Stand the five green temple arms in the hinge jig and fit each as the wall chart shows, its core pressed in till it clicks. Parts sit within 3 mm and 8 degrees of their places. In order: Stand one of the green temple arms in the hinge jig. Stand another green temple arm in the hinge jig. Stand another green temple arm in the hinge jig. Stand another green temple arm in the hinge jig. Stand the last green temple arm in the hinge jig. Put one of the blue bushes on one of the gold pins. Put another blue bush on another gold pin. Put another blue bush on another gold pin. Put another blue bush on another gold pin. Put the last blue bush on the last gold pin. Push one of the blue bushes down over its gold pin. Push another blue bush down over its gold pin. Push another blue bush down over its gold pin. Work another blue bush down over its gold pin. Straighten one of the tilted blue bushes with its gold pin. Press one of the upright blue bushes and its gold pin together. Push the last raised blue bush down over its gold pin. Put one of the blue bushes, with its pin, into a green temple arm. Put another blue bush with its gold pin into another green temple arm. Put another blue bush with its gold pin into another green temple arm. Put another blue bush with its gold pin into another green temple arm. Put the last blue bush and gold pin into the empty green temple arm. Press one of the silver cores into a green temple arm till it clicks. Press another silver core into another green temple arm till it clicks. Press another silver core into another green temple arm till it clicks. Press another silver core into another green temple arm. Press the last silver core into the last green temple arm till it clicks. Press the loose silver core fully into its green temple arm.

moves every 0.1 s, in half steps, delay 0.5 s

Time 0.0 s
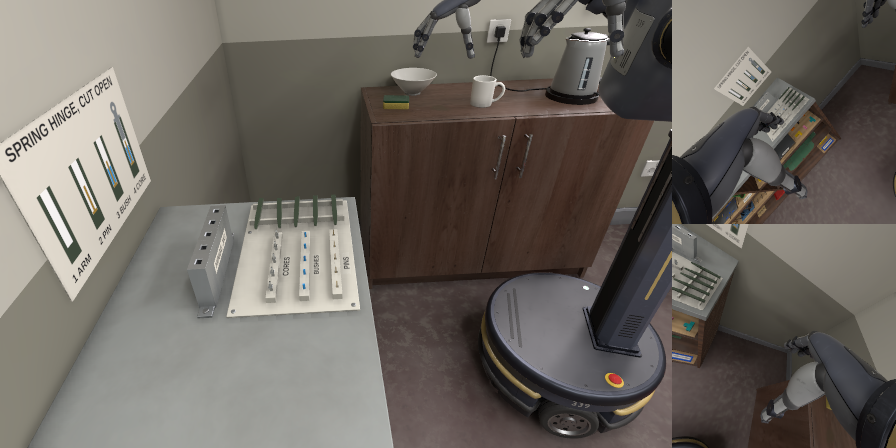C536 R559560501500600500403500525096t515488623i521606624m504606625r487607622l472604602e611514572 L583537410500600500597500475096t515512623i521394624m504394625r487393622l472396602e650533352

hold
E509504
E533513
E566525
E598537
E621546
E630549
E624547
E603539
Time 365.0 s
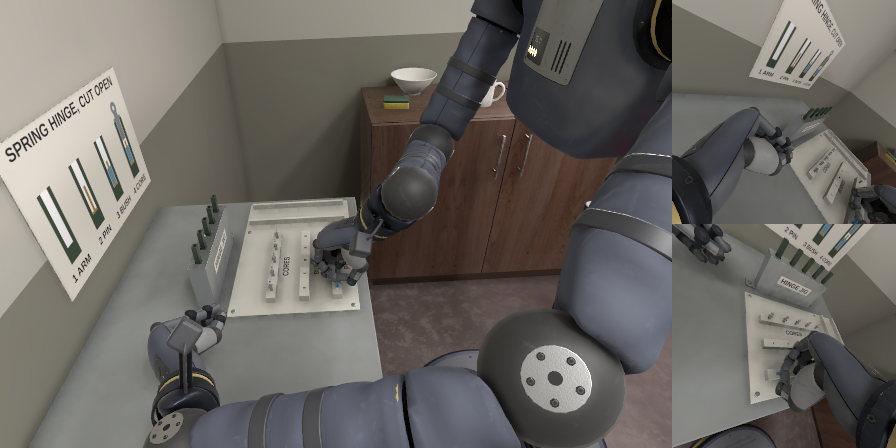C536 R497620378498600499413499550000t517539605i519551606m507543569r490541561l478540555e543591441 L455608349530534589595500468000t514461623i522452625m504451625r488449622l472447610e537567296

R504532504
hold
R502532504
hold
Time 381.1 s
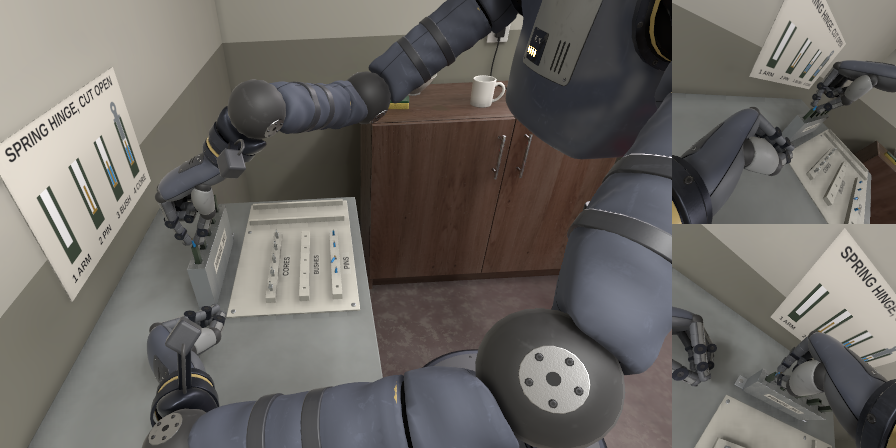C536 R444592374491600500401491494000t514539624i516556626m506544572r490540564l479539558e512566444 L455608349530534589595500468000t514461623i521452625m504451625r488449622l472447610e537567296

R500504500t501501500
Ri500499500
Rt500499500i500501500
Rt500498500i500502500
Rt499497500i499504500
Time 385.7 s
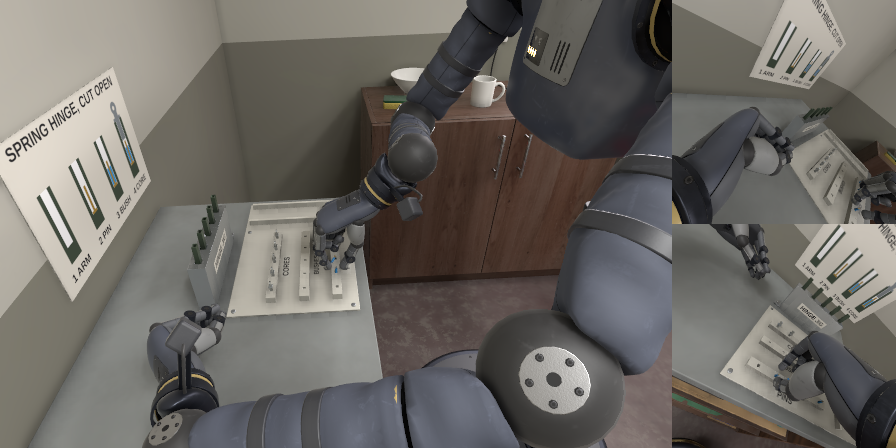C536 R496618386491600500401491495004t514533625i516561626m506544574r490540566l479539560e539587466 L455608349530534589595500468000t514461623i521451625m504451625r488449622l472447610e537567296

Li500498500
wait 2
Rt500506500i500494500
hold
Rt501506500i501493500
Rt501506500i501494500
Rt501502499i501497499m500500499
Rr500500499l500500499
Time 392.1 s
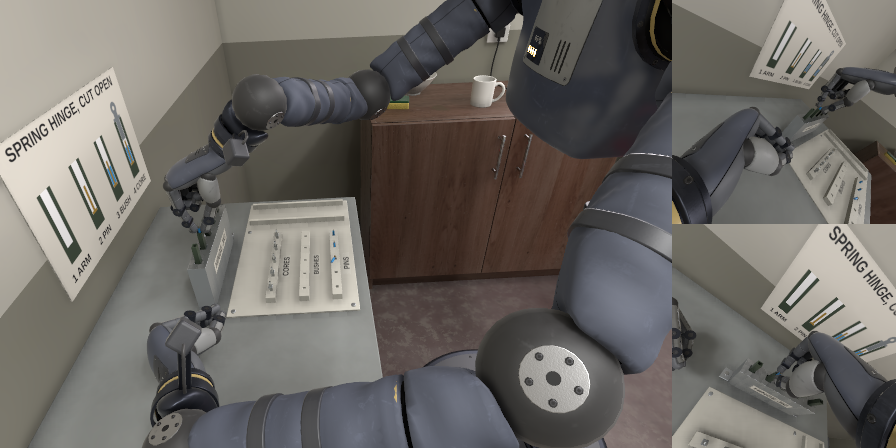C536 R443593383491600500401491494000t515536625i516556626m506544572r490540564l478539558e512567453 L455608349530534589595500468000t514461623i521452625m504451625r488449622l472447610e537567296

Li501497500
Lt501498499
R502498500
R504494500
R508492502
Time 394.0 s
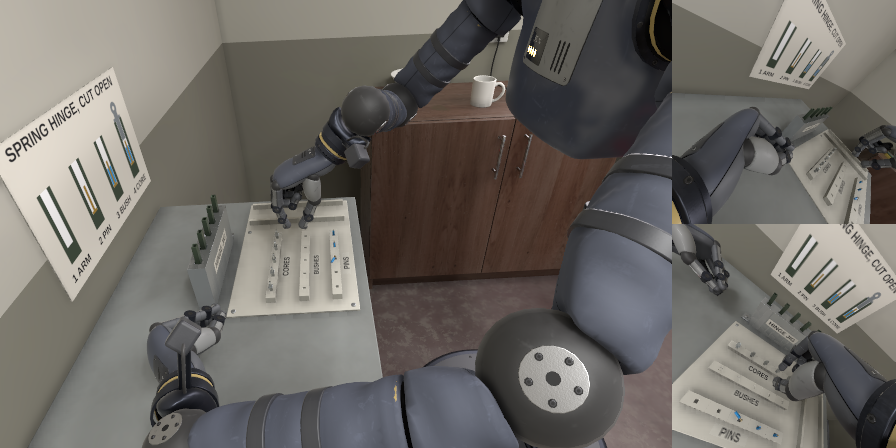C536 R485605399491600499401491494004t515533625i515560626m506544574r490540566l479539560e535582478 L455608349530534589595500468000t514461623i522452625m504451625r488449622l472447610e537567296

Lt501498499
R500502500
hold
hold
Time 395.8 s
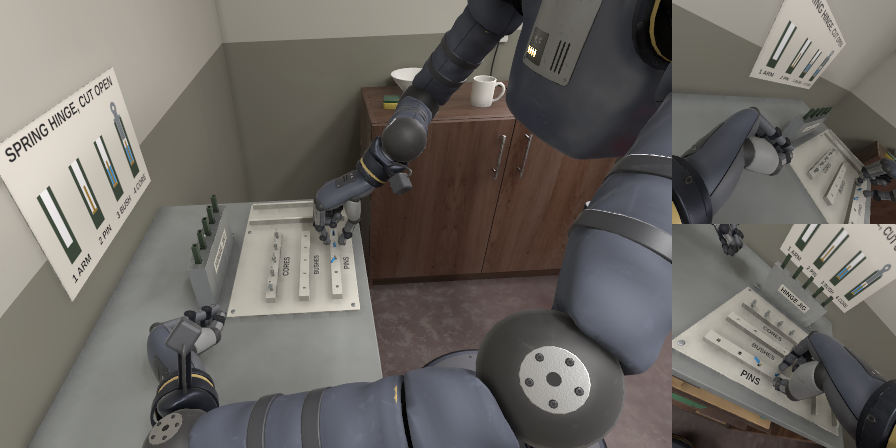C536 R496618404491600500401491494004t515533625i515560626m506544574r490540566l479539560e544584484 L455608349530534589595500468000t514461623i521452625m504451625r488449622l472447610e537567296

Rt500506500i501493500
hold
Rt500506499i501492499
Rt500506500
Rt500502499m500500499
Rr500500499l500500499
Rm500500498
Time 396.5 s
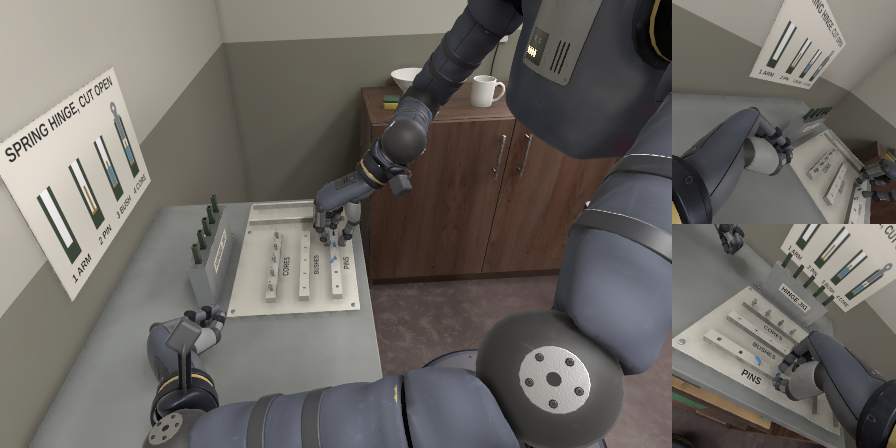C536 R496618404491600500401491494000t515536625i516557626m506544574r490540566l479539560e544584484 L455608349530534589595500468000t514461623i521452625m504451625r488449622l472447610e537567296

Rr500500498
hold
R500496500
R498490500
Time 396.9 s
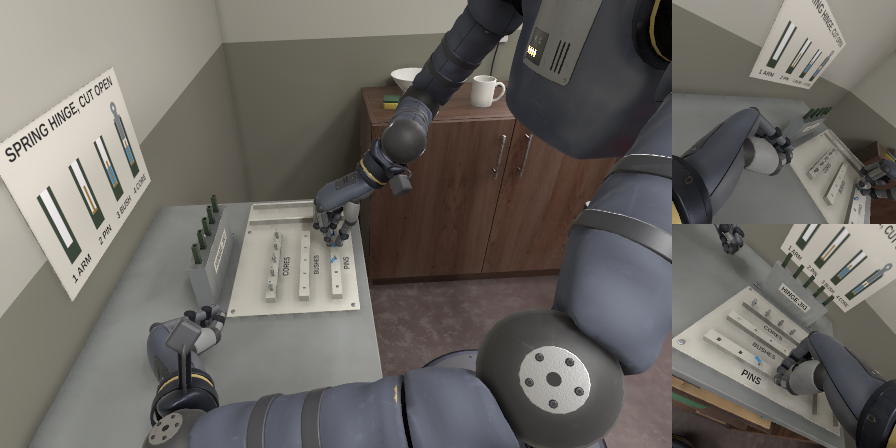C536 R496618404491600500401491494000t515538625i516554626m506544574r490540566l479539560e544584484 L455608349530534589595500468000t514461623i521452625m504451625r488449622l472447610e537567296

R486478499
R466464498
R440450495
R416440495e439472479
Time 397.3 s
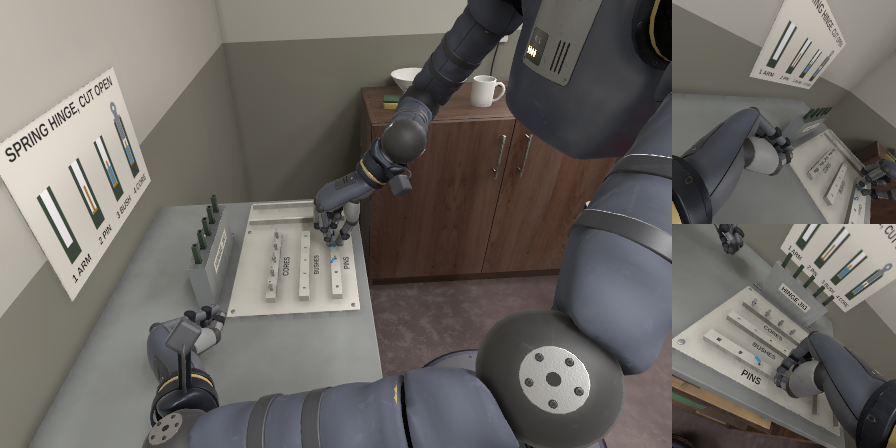C536 R496618404491600500401491494000t515538624i516554626m506544572r490540564l479539559e544584484 L455608349530534589595500468000t514461623i521452625m504451625r488449622l472447610e537567296

R400434496e431464478
R392430494e432462472
R392432494e436460469
R395434494e440456469 Li500498500
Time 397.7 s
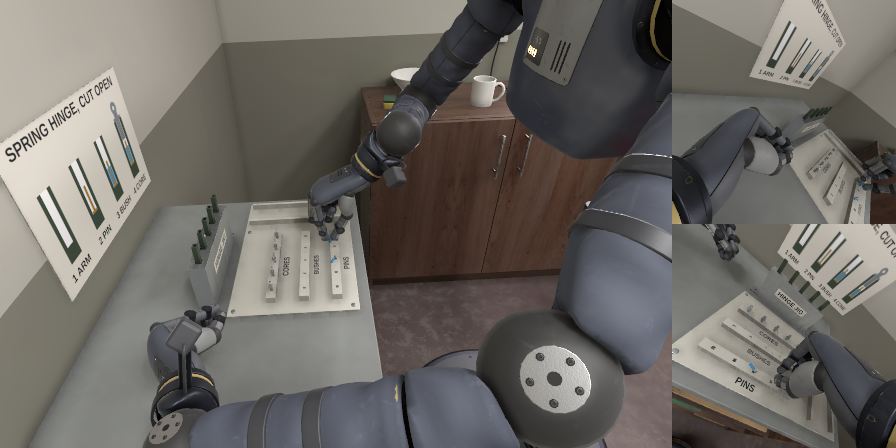C536 R488610403491600499401491494000t515538624i516554626m506544572r490540564l479539559e539582482 L455608349530534589595500468000t514461623i521451625m504451625r488449622l472447610e537567296

R402448495
R412466497
R432484498
R454500499
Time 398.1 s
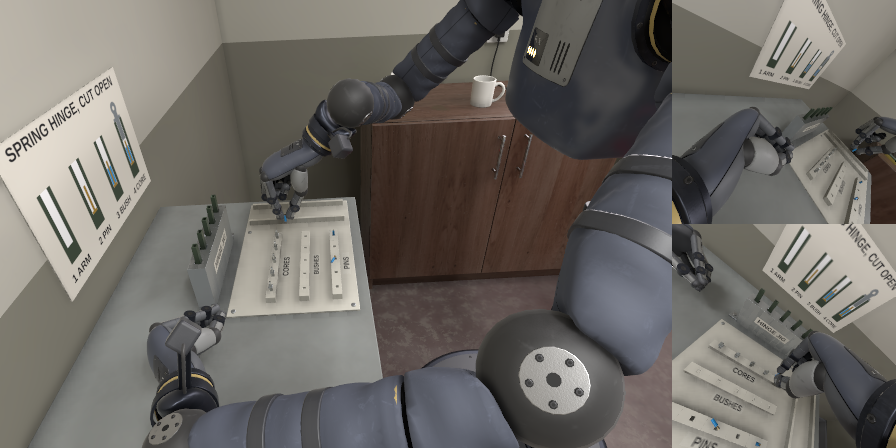C536 R468598402492600500401492494000t515538624i516554626m506544572r490540564l479539559e523574476 L455608349530534589595500468000t514461623i521451625m504451625r488449622l472447610e537567296

R476510497
R492512500
R498510500
R500508502
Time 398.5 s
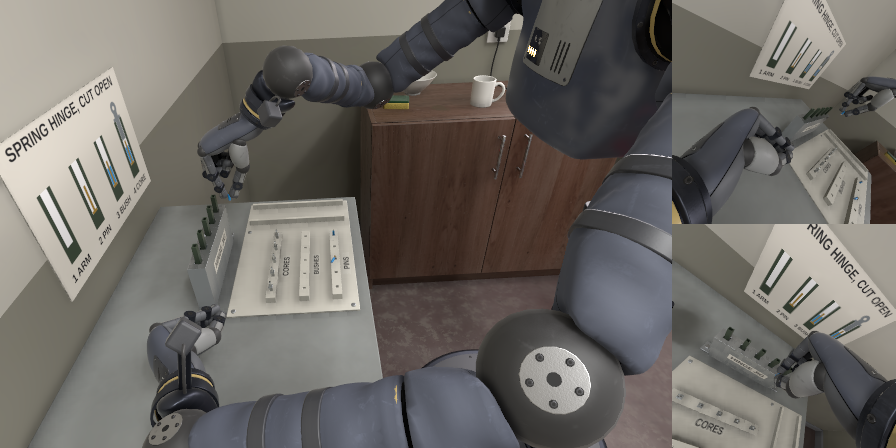C536 R447588401492600500400492494000t515538624i516554626m506544572r490540564l479539559e514566469 L455608349530534589595500468000t514461623i521452625m504451625r488449622l472447610e537567296

hold
hold
hold
hold
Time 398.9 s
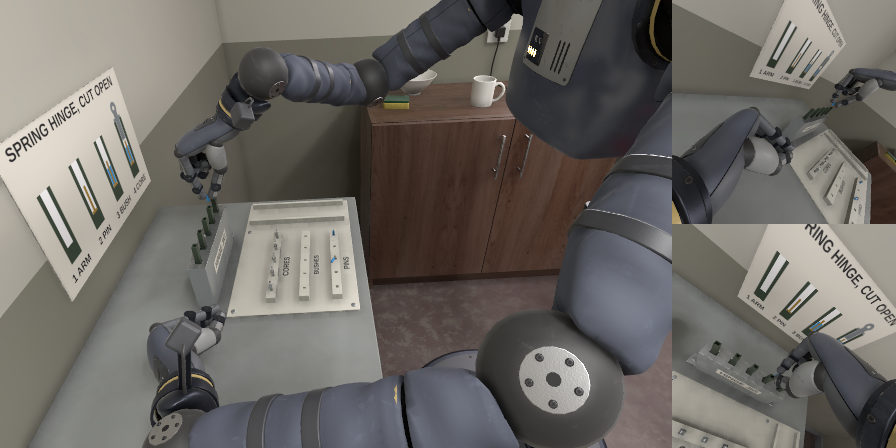C536 R442589401491600500401491494000t515538624i516554626m506544572r490540564l479539559e514566468 L455608349530534589595500468000t514461623i521452625m504451625r488449622l472447610e537567296

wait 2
R500502500
hold
R500502498
R498502498
R498504498
R500504500
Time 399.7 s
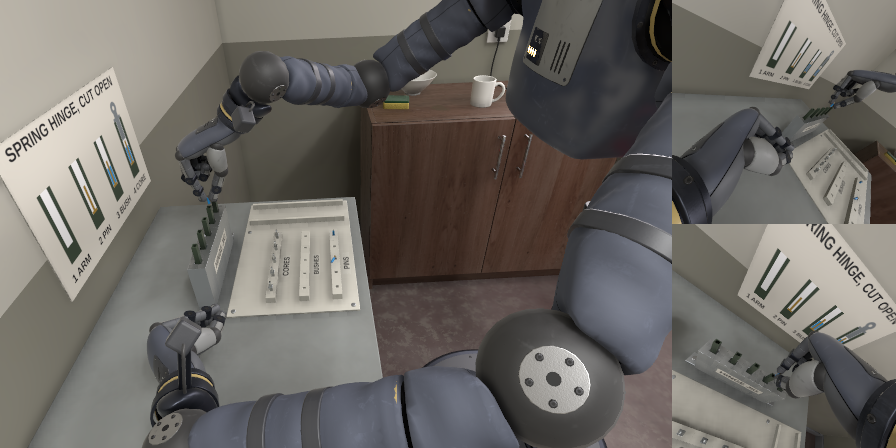C536 R442590401491600500401491494000t515538624i516554626m506544572r490540564l479539559e514566468 L455608349530534589595500468000t514461623i521452625m504451625r488449622l472447610e537567296

R500506500
R500506500
R500504500
R500504500
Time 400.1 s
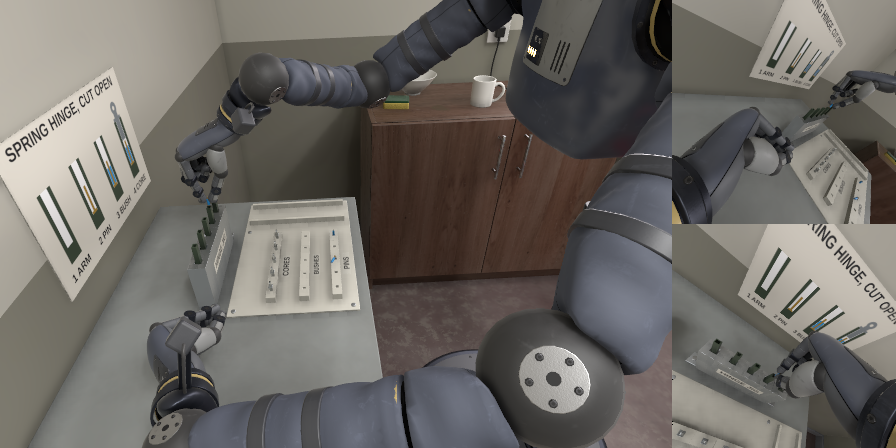C536 R442591401491600500401491495000t515538624i516554626m506544572r490540564l479539559e514566468 L455608349530534589595500468000t514461623i521452625m504451625r488449622l472447610e537567296

hold
hold
Li501498500
hold
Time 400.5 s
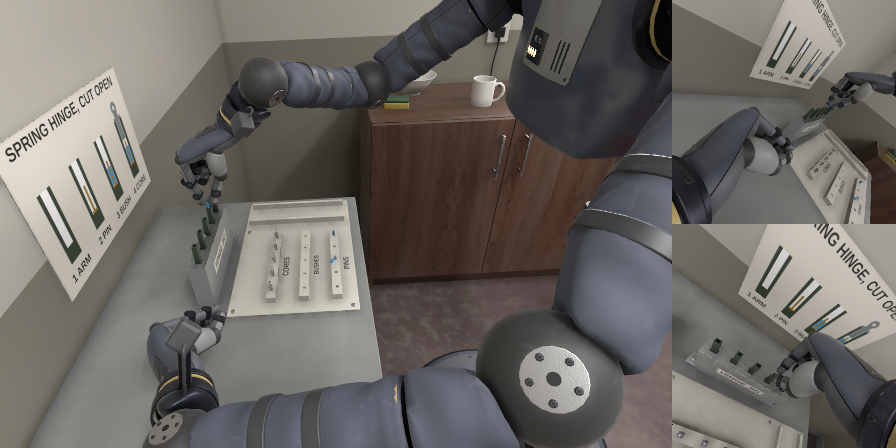C536 R442592401491600500401491494000t515538624i516554626m506544572r490540564l479539559e515567468 L455608349530534589595500468000t514461623i521452625m504451625r488449622l472447610e537567296

hold
R502500500
R502504500
hold
R500502500t501502500i500498500l500500499
R500502500t500501500i500499500l500500499
Rt500499500i500501500l500500501
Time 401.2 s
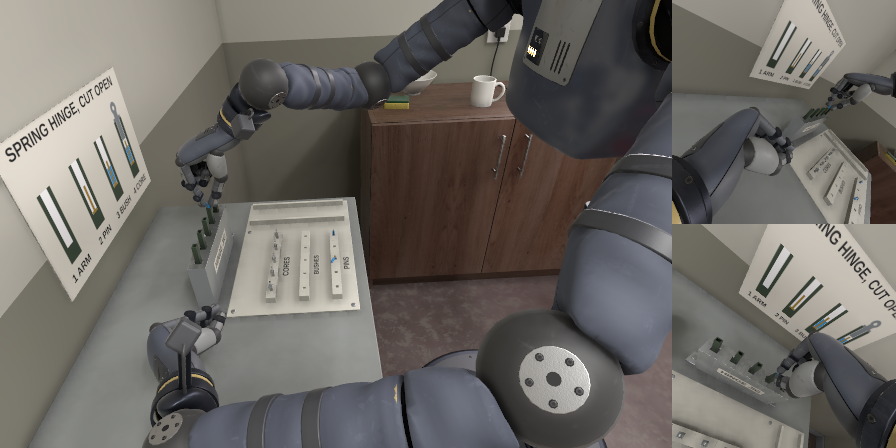C536 R442593401491600500401491494000t515538624i516554626m506544572r490540564l479539559e515567468 L455608349530534589595500468000t514461623i522452625m504451625r488449622l472447610e537567296

R500500500t500498500i500502500l500500501
Rt500497500i500504500
Rt500496500i499506500
Ri499510499m500500501r500500501 Li500498500
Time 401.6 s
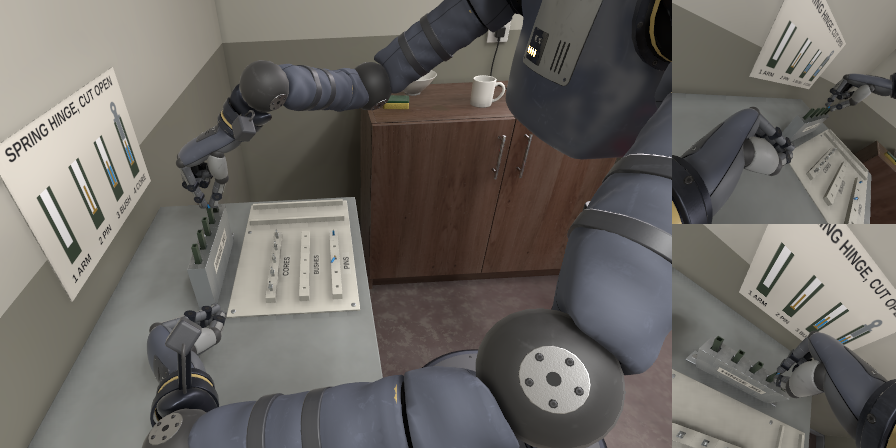C536 R442593401491600500401491494000t515537625i516554626m506544572r490540564l479539558e515567468 L455608349530534589595500468000t514461623i522452625m504451625r488449622l472447610e537567296

Rt500499500i499511498r500500502
Ri499505498m500500502
Ri499501500l501500501
Ri500498501
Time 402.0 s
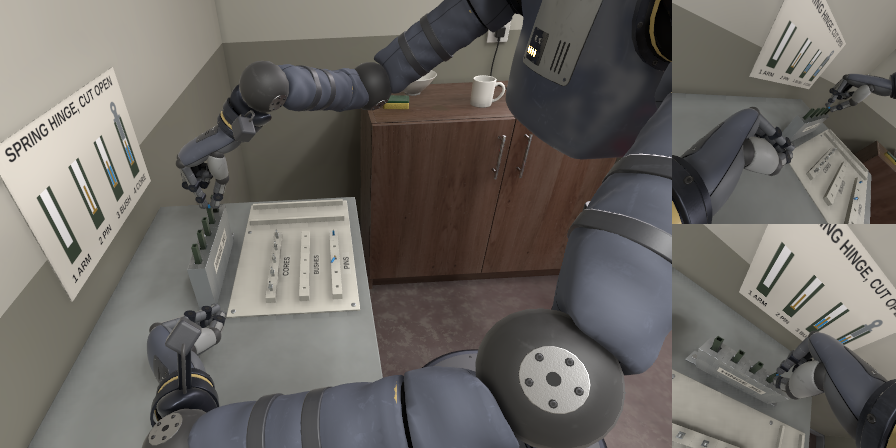C536 R442593401491600500401491494001t515533625i516554626m506544572r490540564l478539559e515567468 L455608349530534589595500468000t514461623i522452625m504451625r488449622l472447610e537567296

hold
R500498500
R502494500
R508490502
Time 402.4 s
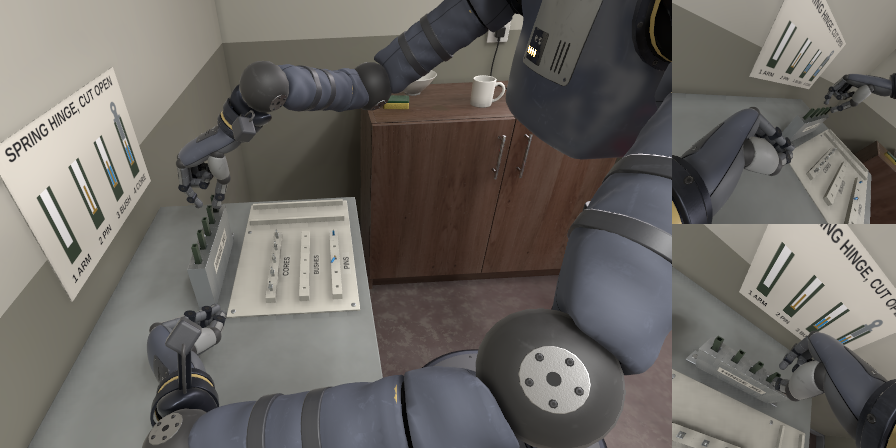C536 R442593401491600500401491494005t515533625i515562625m507544574r490540566l479539559e515567468 L455608349530534589595500468000t514461623i521452625m504451625r488449622l472447610e537567296

R524490505
R544494508
R571506512e526518535
R593522517e540524544
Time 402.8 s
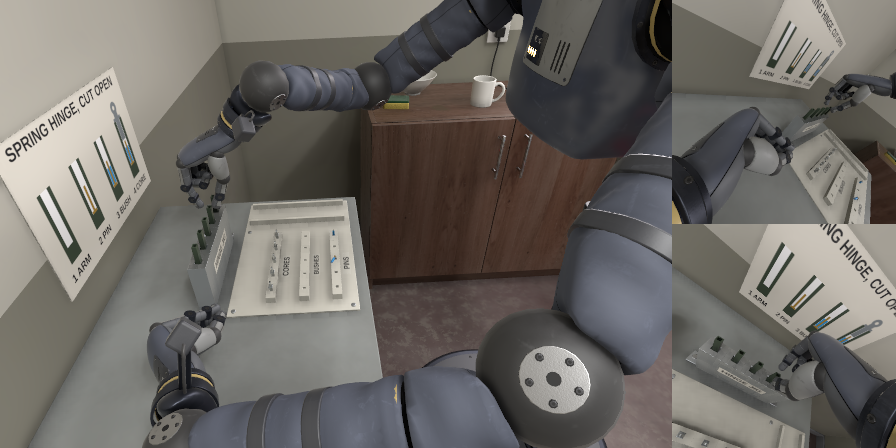C536 R442593401491600500401491494004t515533625i516560626m507544574r490540566l479539560e515567468 L455608349530534589595500468000t514461623i521452625m504451625r488449622l472447610e537567296

R605536524e555532549
R612544528e563534551
R614548530e567530550
R610548528e569524548
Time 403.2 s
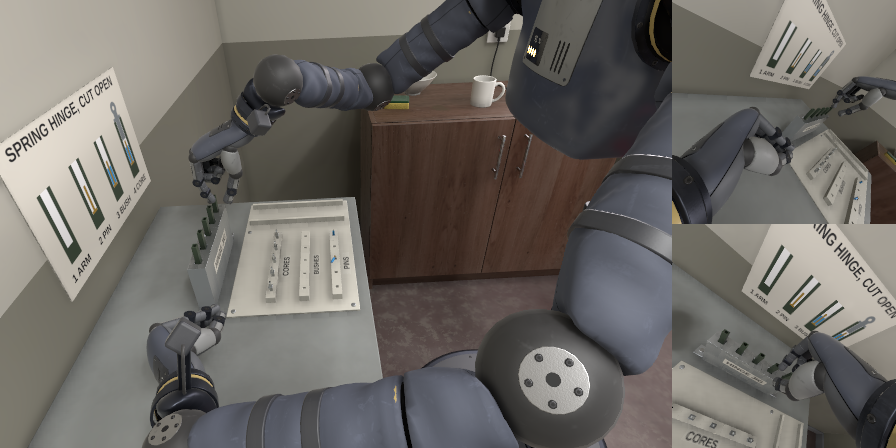C536 R452592402491600499401491494004t515533625i516560626m507544574r490540566l479539560e518570472 L455608349530534589595500468000t514461623i521452625m504451625r488449622l472447610e537567296

R600546525e562518543
R583540519
R555532513
R529526508
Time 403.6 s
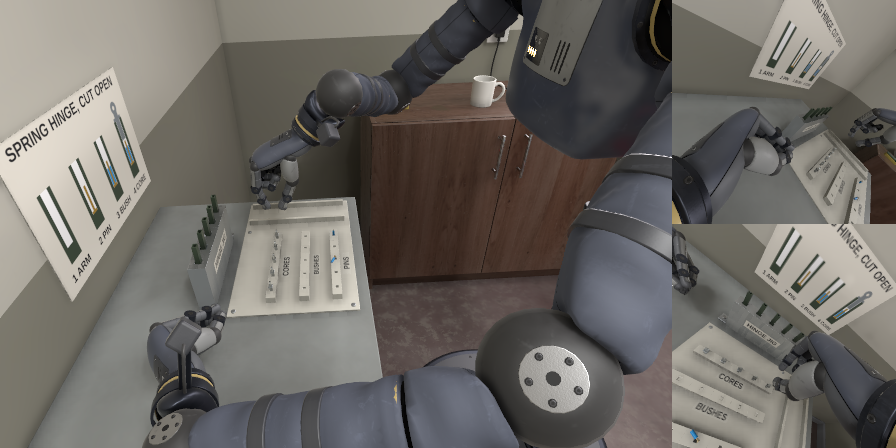C536 R479602409491600499401491495004t515533625i516560626m507544574r490540566l479539560e532577483 L455608349530534589595500468000t514461623i521452625m504451625r488449622l472447610e537567296

R512518503
R502510500
hold
hold
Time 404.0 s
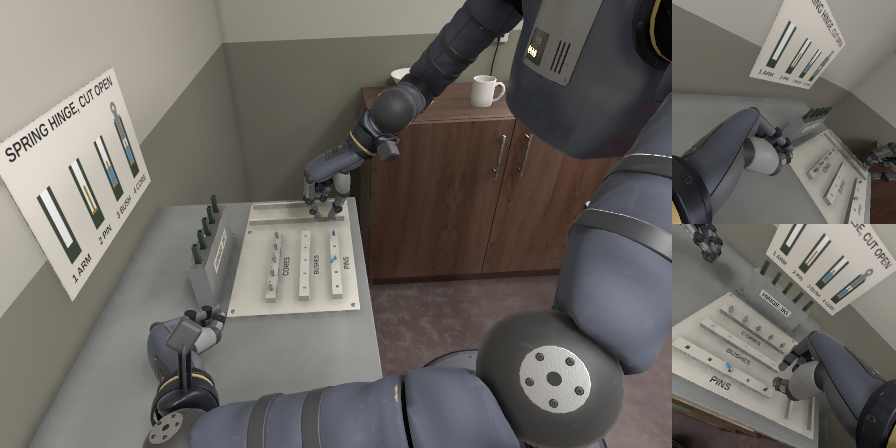C536 R494610413491600499401491495004t515533625i516560626m507544574r490540566l479539560e544580491 L455608349530534589595500468000t514461623i521452625m504451625r488449622l472447610e537567296

hold
hold
hold
R500504500
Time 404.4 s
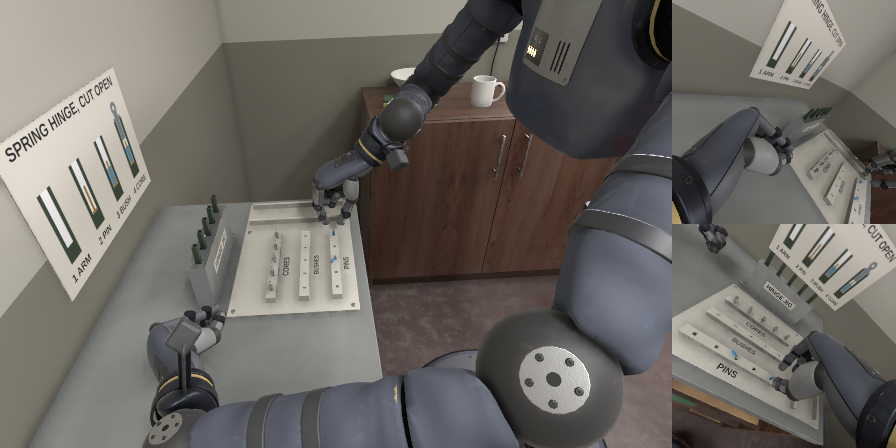C536 R495612413491600500401491494004t515533625i516560626m507544574r490540566l479539560e545580492 L455608349530534589595500468000t514461623i521452625m504451625r488449622l472447610e537567296

R500510502
R500516502
R500518502
R500518500
R500516500
R500512498
R500508500
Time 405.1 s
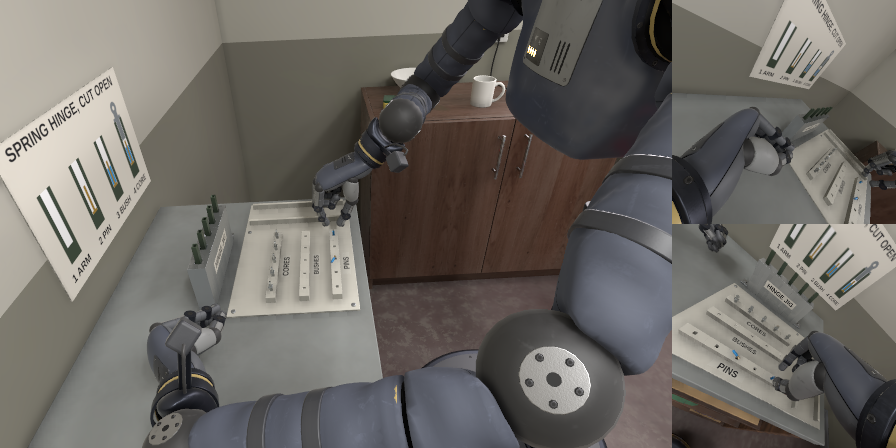C536 R495614413491600500401491494004t515533625i516560626m507544574r490540566l479539560e546580492 L455608349530534589595500468000t514461623i521452625m504451625r488449622l472447610e537567296

hold
hold
hold
hold
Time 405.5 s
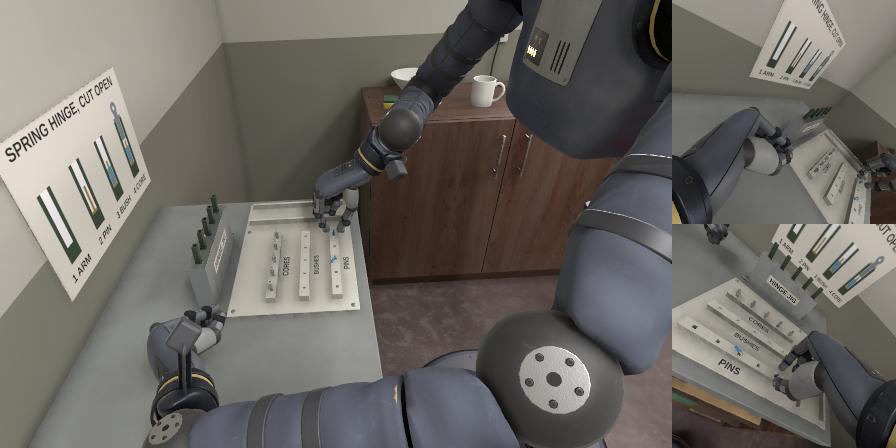C536 R495618413491600500401491494004t515533625i516560626m507544574r490540566l479539560e547581492 L455608349530534589595500468000t514461623i521452625m504451625r488449622l472447610e537567296

hold
Rt500506500i501495500
hold
Rt500506500i500494500
Rt500506500i500495500
Rt500504499i500497499
Ri500498499m500500499r500500499l500500499
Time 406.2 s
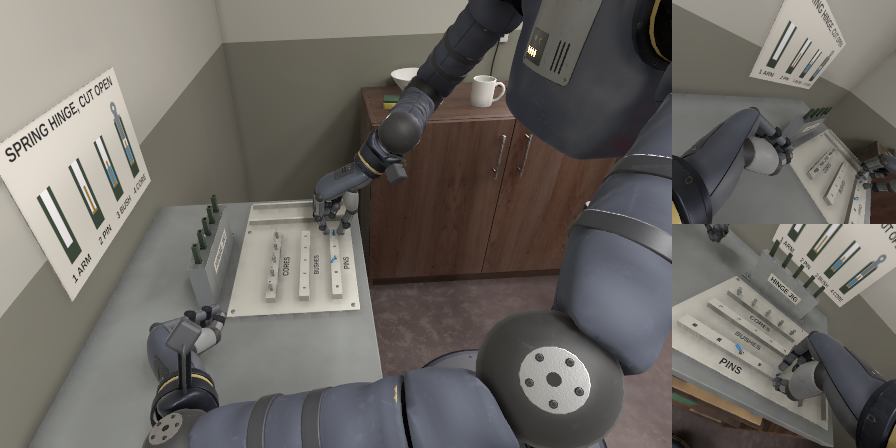C536 R495618413491600500401491494002t515534625i516559626m507544574r490540566l479539560e548581492 L455608349530534589595500468000t514461623i521452625m504451625r488449622l472447610e537567296

Ri500498498m500500498
Ri500500499l500500499
Ri500501499r500500499l500500499
R500498500
